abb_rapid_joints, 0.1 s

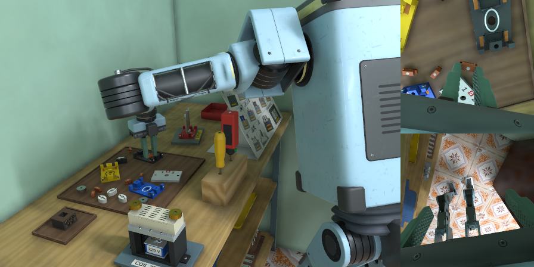R joints 102 37 -57 131 -76 115 -85, 330 -157 301, 0 0 -100, 0 -100 0, 110. L joints -23 81 26 108 78 -76 36, 336 539 62, 0 1 -100, 37 -93 0, 19. Torso joints 458. Base. Camera -723 545 572, 91 -15 -39, -18 -98 -4
T_ROB_R: MoveAbsJ [101.7,37.2,-57.0,131.3,-76.3,115.2,-84.9], vmax, fine, tool0;
T_ROB_R: g_MoveTo 110.0;
T_ROB_L: MoveAbsJ [-22.5,81.3,26.0,108.0,78.0,-75.8,36.4], vmax, fine, tool0;
T_ROB_L: g_MoveTo 19.3;
Set_torso [458.2];
Set_base [0.0,0.0,0.0];

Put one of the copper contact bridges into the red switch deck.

T_ROB_R: MoveAbsJ [101.9,37.3,-56.8,131.2,-76.2,115.3,-85.0], vmax, fine, tool0;
T_ROB_L: MoveAbsJ [-21.8,92.5,23.0,107.6,85.5,-71.1,36.2], vmax, fine, tool0;
T_ROB_L: g_MoveTo 16.9;
Set_torso [457.3];
Set_base [0.1,0.0,0.0];
